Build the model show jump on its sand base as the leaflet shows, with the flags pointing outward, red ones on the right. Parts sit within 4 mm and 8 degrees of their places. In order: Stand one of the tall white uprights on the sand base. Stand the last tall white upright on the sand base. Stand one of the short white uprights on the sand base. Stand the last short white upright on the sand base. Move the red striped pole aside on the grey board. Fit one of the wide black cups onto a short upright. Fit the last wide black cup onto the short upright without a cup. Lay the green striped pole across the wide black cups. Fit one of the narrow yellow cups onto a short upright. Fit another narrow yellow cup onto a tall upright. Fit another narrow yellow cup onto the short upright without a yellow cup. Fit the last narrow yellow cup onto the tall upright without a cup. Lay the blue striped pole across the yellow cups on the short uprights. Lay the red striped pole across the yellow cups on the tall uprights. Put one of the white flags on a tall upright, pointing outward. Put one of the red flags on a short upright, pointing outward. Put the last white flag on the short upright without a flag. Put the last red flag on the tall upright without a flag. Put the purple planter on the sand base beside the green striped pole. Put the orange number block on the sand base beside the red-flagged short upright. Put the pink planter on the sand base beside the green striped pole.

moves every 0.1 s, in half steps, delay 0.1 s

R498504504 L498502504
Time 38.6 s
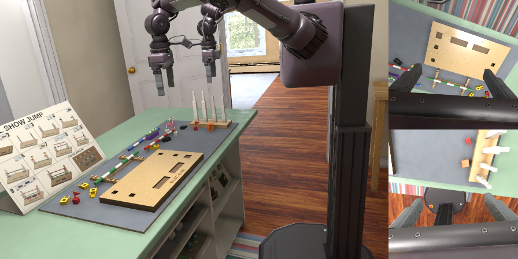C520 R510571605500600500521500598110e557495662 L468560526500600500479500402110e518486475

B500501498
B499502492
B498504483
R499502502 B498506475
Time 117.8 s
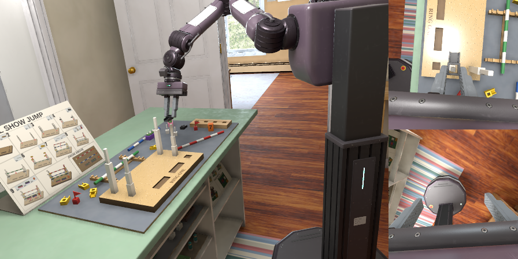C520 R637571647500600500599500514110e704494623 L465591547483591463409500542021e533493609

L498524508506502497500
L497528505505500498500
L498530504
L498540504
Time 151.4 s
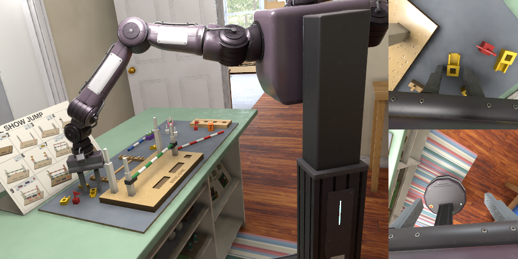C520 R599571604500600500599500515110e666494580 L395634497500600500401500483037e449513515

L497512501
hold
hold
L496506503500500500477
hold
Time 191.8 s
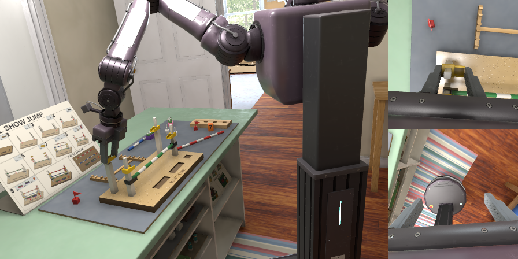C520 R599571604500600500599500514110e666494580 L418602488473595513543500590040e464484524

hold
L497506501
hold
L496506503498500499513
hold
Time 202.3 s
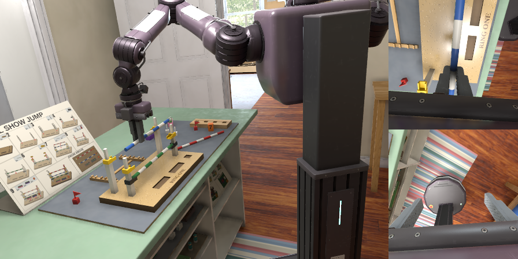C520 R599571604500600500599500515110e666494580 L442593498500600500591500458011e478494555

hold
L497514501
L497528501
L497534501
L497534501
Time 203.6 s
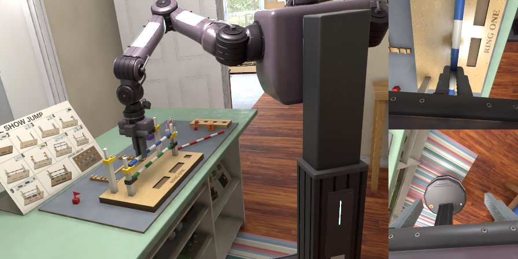C520 R599571604500600500599500514110e666494580 L442608498500600500591500458011e472500553

L497508501
L497508501
hold
hold
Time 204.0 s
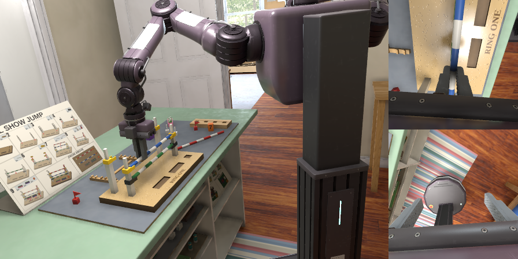C520 R599571604500600500599500514110e666494580 L442609498500600500591500458011e472501553

hold
L497502501500500500513
hold
hold
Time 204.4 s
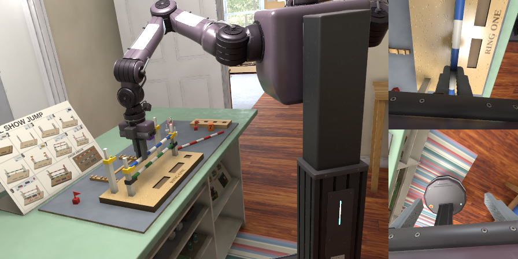C520 R599571604500600500599500514110e666494580 L442609498500600500591500458011e472501553

hold
hold
hold
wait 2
L498486504
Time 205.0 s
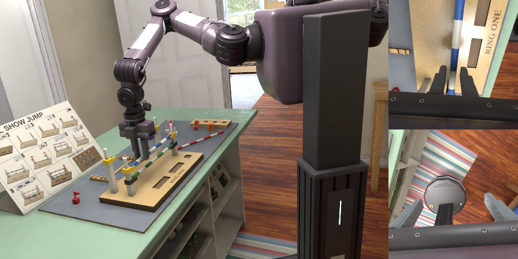C520 R599571604500600500599500514110e666494580 L442609498500600500591500458024e472501553

L501466507501500498503
L513450532502506496500
L528446562504510497500
L541462589506516497500
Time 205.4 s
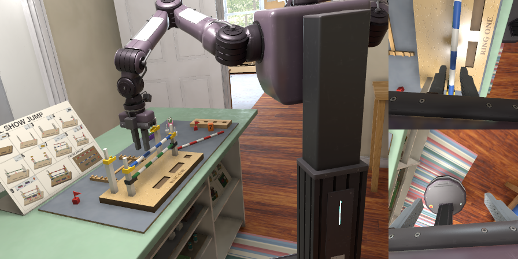C520 R599571604500600500599500514110e666494580 L445598505501600501589500454027e481495558

L550484607510518494500e588466535
L551494613511518492500
L552494611509520491500
L552494611508520493500
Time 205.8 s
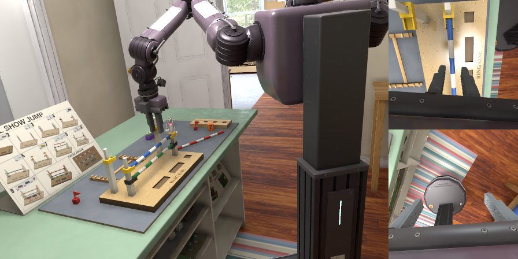C520 R599571604500600500599500514110e666494580 L456595526505600507583500444027e495491564

L554492612508520493500
L554492612509518491500e586478504
L554494612509518491500e576480497
L552496611509520491500e563468483
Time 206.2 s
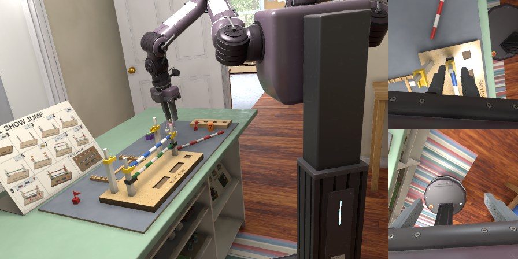C520 R599571604500600500599500514110e666494580 L470592553513598512572499431027e518487568

L553500609509520491500e550468479
L551510606508518493500e541486490
L548524602506518492500
L540540587506516492500
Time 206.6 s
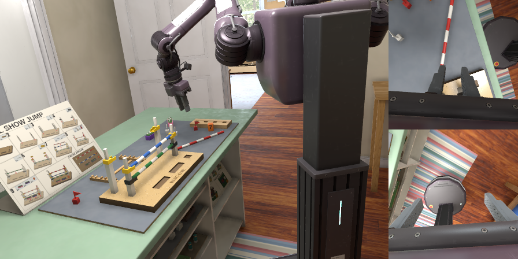C520 R599571604500600500599500515110e666494580 L482594576521597515561499421027e525484566

L529554565505510494500
L516570538502506496500
L506582519
L499588506503500499500
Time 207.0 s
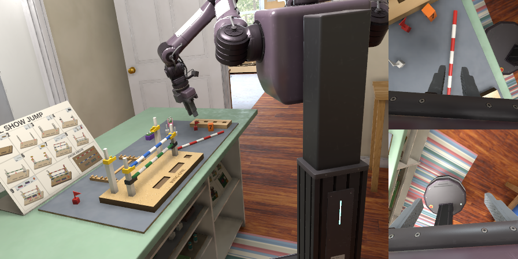C520 R599571604500600500599500515110e666494580 L486608586524596515556499417027e523494572

L497586501
L497570501
L497552501
L497532501
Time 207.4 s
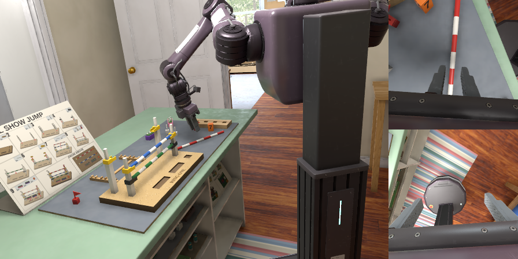C520 R599571604500600500599500514110e666494580 L486623586525595517556500417027e518504576

hold
L496506503
hold
hold
hold
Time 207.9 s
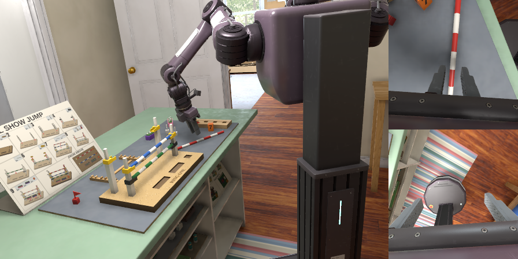C520 R599571604500600500599500514110e666494580 L486624586524596517556500417027e518505576

L503516506
L509532509
L511544510
L511546510e516534508
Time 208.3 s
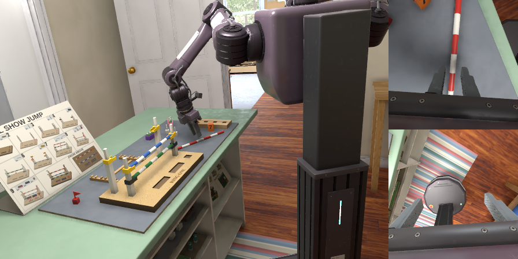C520 R599571604500600500599500514110e666494580 L488630587524596517556500417027e518509577

L505536507e523532508
L503522506e522522505
L501512503
hold
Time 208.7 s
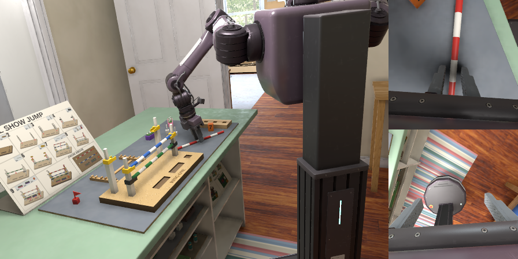C520 R599571604500600500599500515110e666494580 L490635588524596517556500417027e520515579

hold
L496504503500500500480
hold
hold
hold
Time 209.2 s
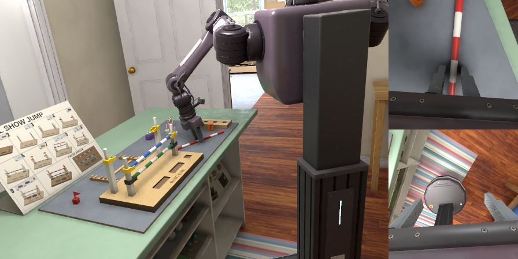C520 R599571604500600500599500514110e666494580 L489635588524596517556500417015e520515579

hold
hold
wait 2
L499482502
L497458501
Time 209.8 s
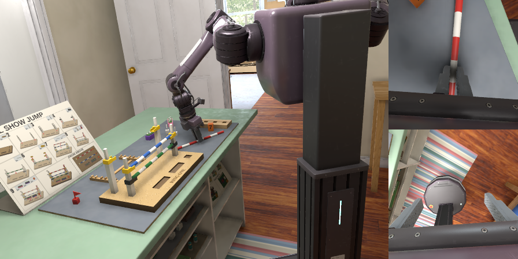C520 R599571604500600500599500514110e666494580 L489633588524596517556500417011e521514578

L497426501
L496402500498500499500
L494388499
L493384496e526406459
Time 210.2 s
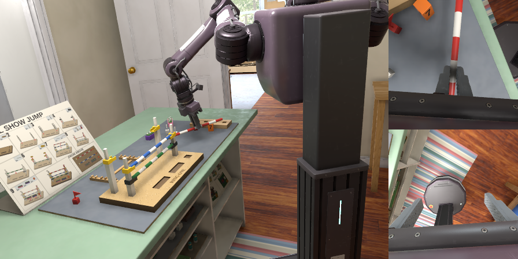C520 R599571604500600500599500514110e666494580 L489612588524596517557500418011e527500575

L489384492499498497500e516396448
L481384485499496497500e509400439
L467394473498492499500e501410437
L452410462498488499500e495430445
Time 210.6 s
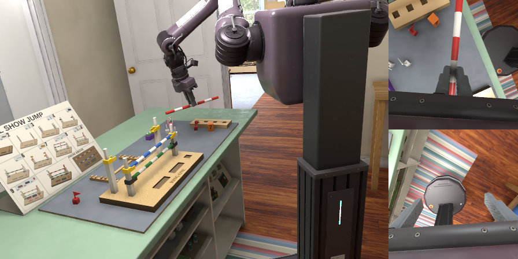C520 R599571604500600500599500515110e666494580 L485587584524596517559500420011e527480563

L431446441500484500500e473460465
L415482426500482500500e448480482
L409500419498480499500
L410502414498480499500
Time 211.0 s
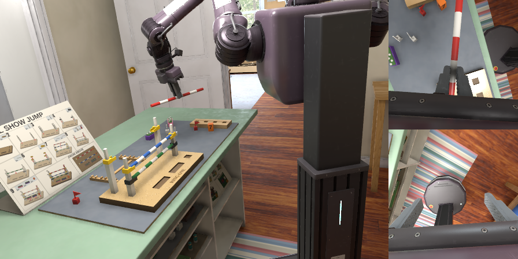C520 R599571604500600500599500515110e666494580 L469579568521595521570500428011e515474558

L416500411500480500500
L423498405500478500500
L429498402499478502500e439492466
L433498399497480501500e440494459
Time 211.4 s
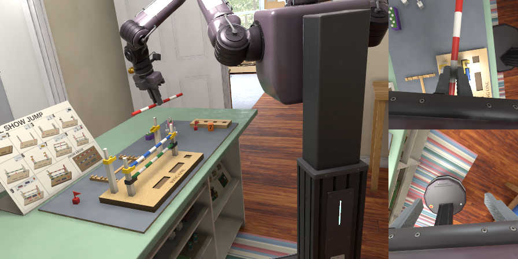C520 R599571604500600500599500514110e666494580 L452578547518595524580500441011e498474552

L429500399498480499500
L427502403498480499500
L432514415500480500500
L444528430499484502500
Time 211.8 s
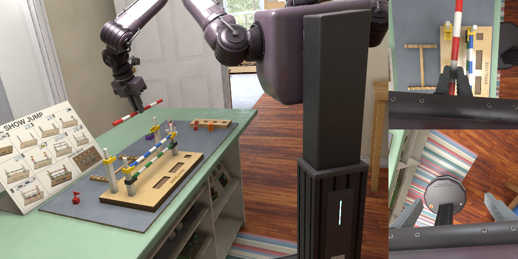C520 R599571604500600500599500515110e666494580 L437578526515595527589499454011e481475540

L467538460499490502500
L488542489
L496532503
L498518504
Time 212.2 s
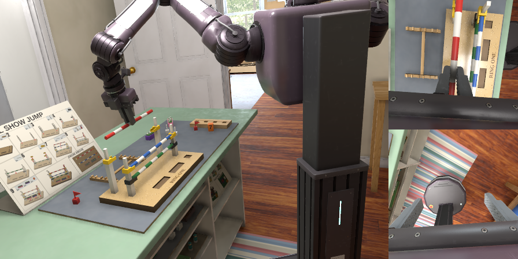C520 R599571604500600500599500514110e666494580 L433585520513595527591500458011e475479538

L498510504
hold
L497506501
hold
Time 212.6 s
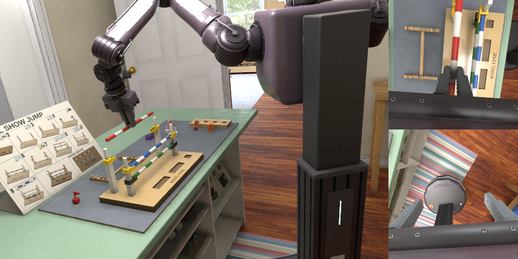C520 R599571604500600500599500514110e666494580 L433586520513595527591500458011e474480538

L496504503
hold
hold
L496514500
L494526499
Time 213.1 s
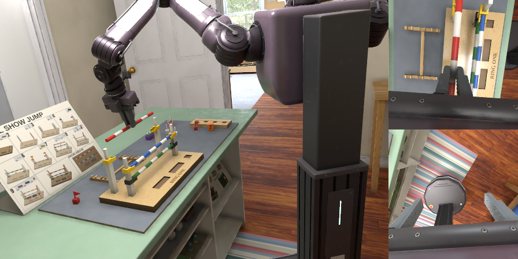C520 R599571604500600500599500514110e666494580 L433587520513595527591500457011e474480538

L494534499
L496536503
L496536503e492506498
L499536502
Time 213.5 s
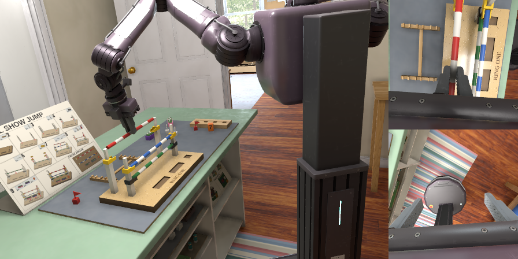C520 R599571604500600500599500515110e666494580 L432594520513595527591500457011e470483537

L499532502
L497528501
L497524501
L496520503
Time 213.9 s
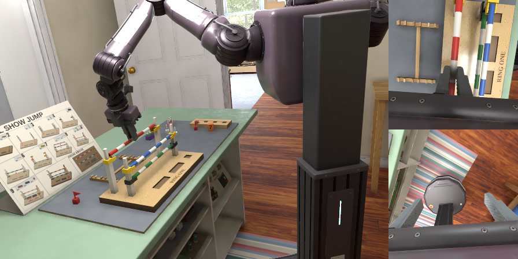C520 R599571604500600500599500514110e666494580 L433600520513595527590500457011e468486537

L497514501
L497512501
L499510502
hold
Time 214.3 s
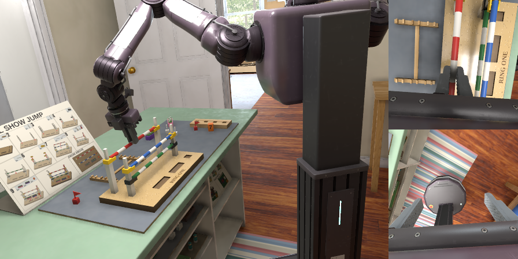C520 R599571604500600500599500514110e666494580 L433602520513595527591500458011e467487536

L496506503
hold
hold
hold
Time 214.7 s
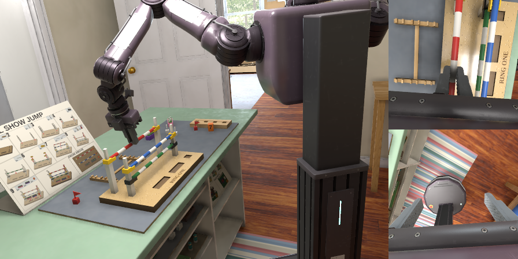C520 R599571604500600500599500514110e666494580 L432602520513596527591500458011e467487536

L499504502500500500513
hold
hold
hold
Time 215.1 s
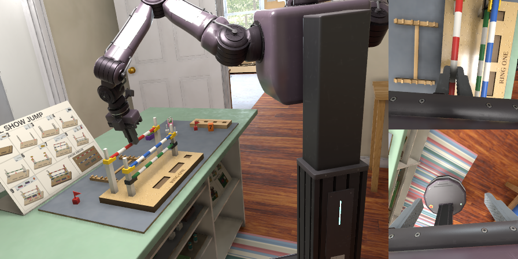C520 R599571604500600500599500514110e666494580 L433602520512596527591500458020e467487536

hold
hold
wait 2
L497482501
L499460506498500499508
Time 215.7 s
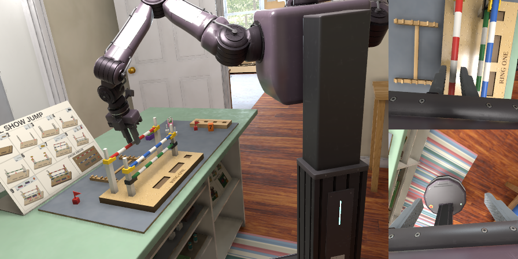C520 R599571604500600500599500514110e666494580 L433600520512595527591500458024e468487537

L503436529497496501500
L507426556496492500500
L511452587493488501500e579456539
L515490614492484503500e578472545
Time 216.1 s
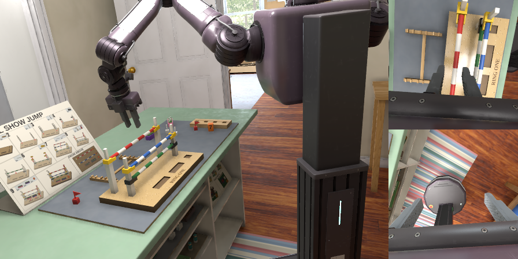C520 R599571604500600500599500514110e666494580 L435587531510596524593500463032e481478543

L515510626492484503500e573486550
L515516626490484502500e568496547
L515518623489482503500e565500541
L517516622491482504500e558502535
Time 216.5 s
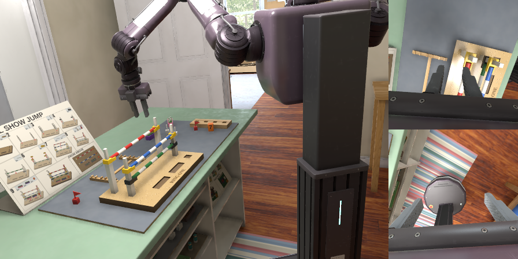C520 R599571604500600500599500515110e666494580 L438589558505598518597499475032e494477553

L519516623492482503500e550506530
L518516625490482502500e538512527
L516516624490484502500e528516524
L516516624490484502500
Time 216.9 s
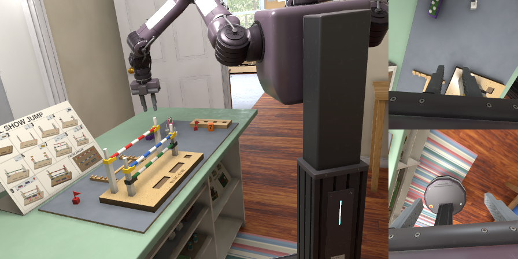C520 R599571604500600500599500514110e666494580 L443592586502599511599499488032e501481560

L518516625491482500500e516536533
L518518625493482501500e518556543
L518528620493484501500e510572546
L517540613491484500500e495584540
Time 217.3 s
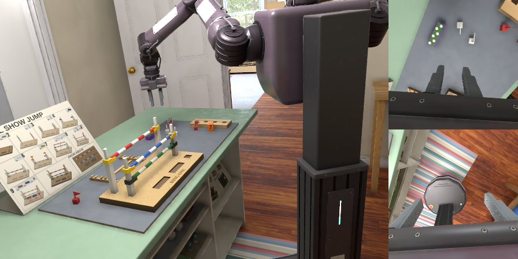C520 R599571604500600500599500515110e666494580 L447595612500600504600500501032e502494569

L513554588494486499500e483588532
L506568562496492498500e486586522
L500580534498496499500e489582517
L498586512500498500500e496576512
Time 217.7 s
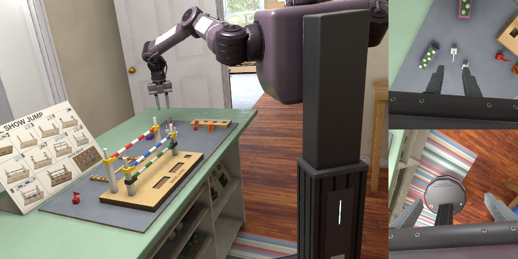C520 R599571604500600500599500515110e666494580 L450609627500600499600500508032e496514574

L498576504e503560508
L498556504e503538504
L496532503
L495516502
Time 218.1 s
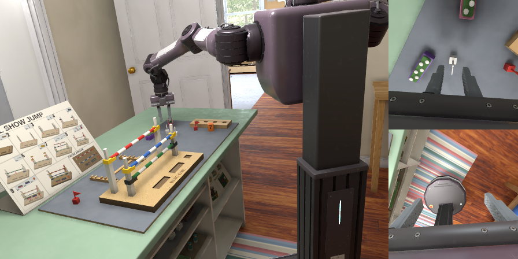C520 R599571604500600500599500515110e666494580 L450620627500600500600500508032e495524574

L495508502
hold
hold
hold
L498516504500502500500
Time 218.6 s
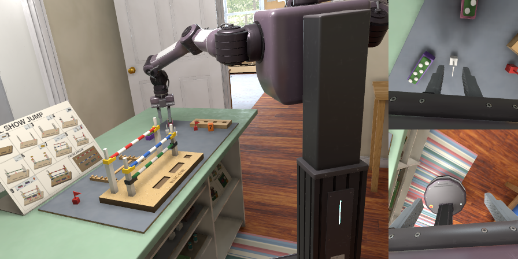C520 R599571604500600500599500514110e666494580 L450621627500600500600500509032e495525574

L498528504
L498540504500502500500e502530501
L498546504
L499548502
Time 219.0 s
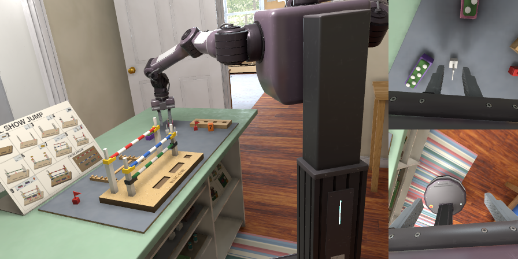C520 R599571604500600500599500514110e666494580 L450627627500600500600500507032e494532574

L496542503
L496532503
L496522503
L497512505
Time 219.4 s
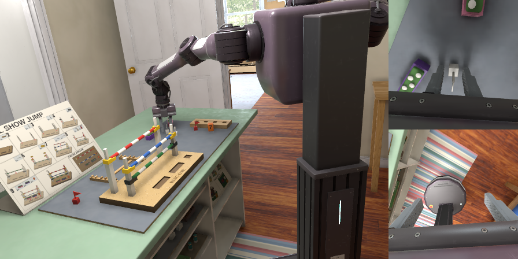C520 R599571604500600500599500514110e666494580 L450634626500600500600500507032e492536572

hold
hold
L496506503500502500477
hold
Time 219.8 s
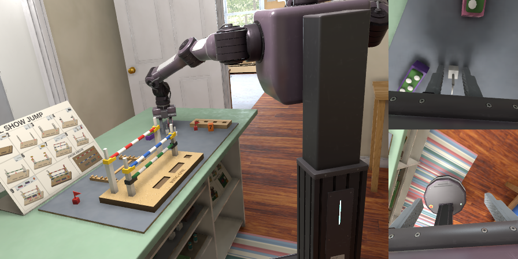C520 R599571604500600500599500514110e666494580 L450635627500600500600500507032e491537572

hold
L498504504
hold
hold
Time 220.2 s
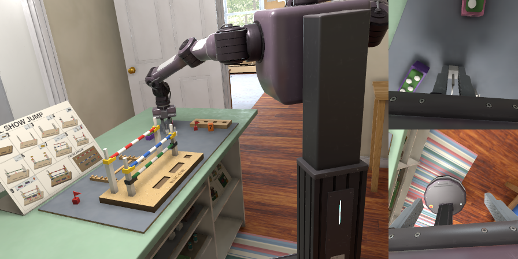C520 R599571604500600500599500514110e666494580 L450635627500600500600500506017e492537572

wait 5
L497506505
hold
L496506503
hold
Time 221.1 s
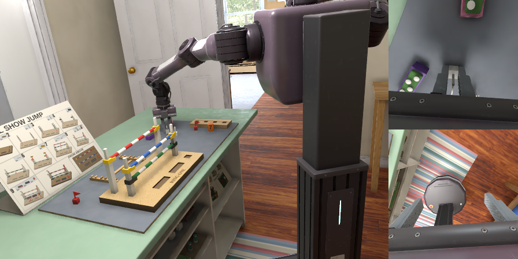C520 R599571604500600500599500514110e666494580 L450635627500600500600500506017e491537572

L496502503
L496486503
L496468498
L491450470498504499500
L483438437498506499500
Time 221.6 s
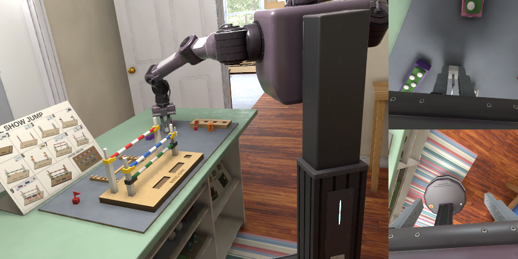C520 R599571604500600500599500514110e666494580 L450630626500600500600500506017e496530575

L477442411500508500500
L472456395500510500500
L467464390498512499500
L467466390498512499500e520468501
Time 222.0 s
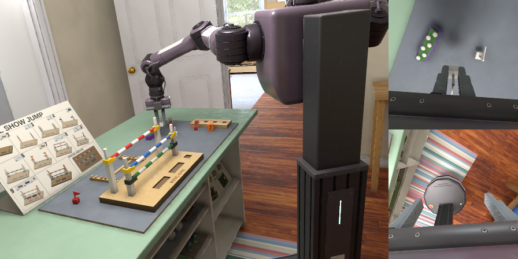C520 R599571604500600500599500514110e666494580 L445617605500600501600500499017e507521578

L470468389498512499500e505456496
L472466390498512499500e495458493
L470466389498512499500e488454489
L470466389498510499500e481462488
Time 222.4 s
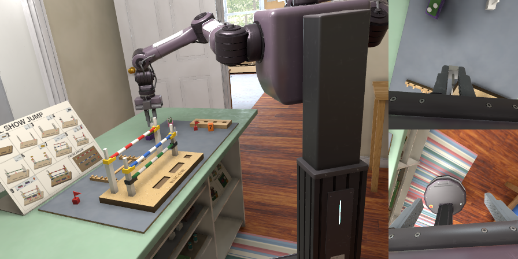C520 R599571604500600500599500515110e666494580 L439609580500600501599500490017e505512576

L470466389498510499500e475458483
L470466389498512499500e470460480
L470464389498512499500e465452472
L470464389498512499500e459458470
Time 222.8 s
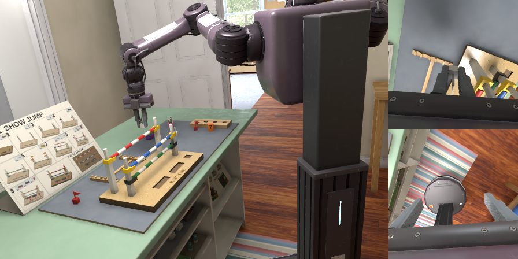C520 R599571604500600500599500514110e666494580 L433601559500600501598500482017e499506573

L470466389498512499500e457464466
L470466389498510499500e455462461
L472466390500510500500e452470459
L469464391500512500500e453468453
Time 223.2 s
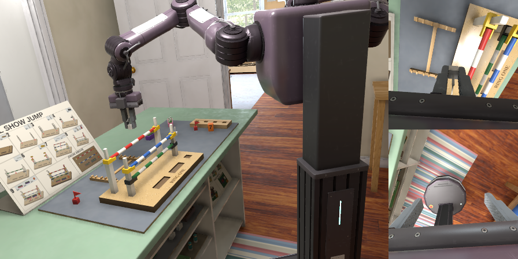C520 R599571604500600500599500515110e666494580 L427591531500600500596500473017e485496562

L469464391498512499500e453466444
L470466389498512499500e453472439
L470466389500512500500e457468432
L471468392500510500500e458474430
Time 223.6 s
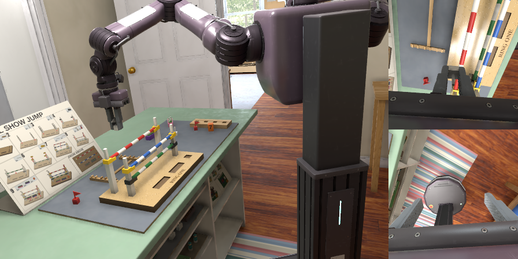C520 R599571604500600500599500514110e666494580 L422584509501600500594500465017e476491552

L472482402498510499500e457494439
L475500415497508501500e464498443
L483522450e481494458
L493538487e492498485
